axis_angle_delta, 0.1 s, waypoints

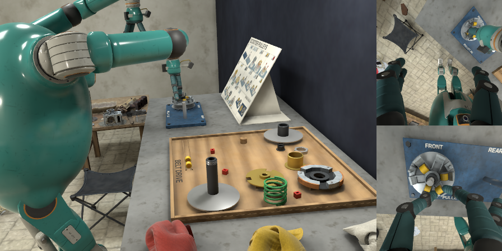R 549 -6 77, 0 -3 -100, -51 -86 3, 53, tips 0 -12 145, 12 14 146, -12 104 128. L 488 149 284, 0 0 -100, 0 -100 0, 126, tips 0 75 145, 12 -74 147, -12 -74 147. Base. Camera -317 -1100 441, 60 72 -34, 75 -66 -7

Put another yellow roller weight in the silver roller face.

right position: 0.1 0.0 -0.8; rotation: 0.89 0.03 -0.45 2.2; gripper: 5.1; thumb: 0.0 0.1 -0.1; index: 0.0 -0.2 -0.1; middle: 0.0 0.1 -0.1
left position: 0.0 0.0 0.0
base: 0.0 0.0 0.0
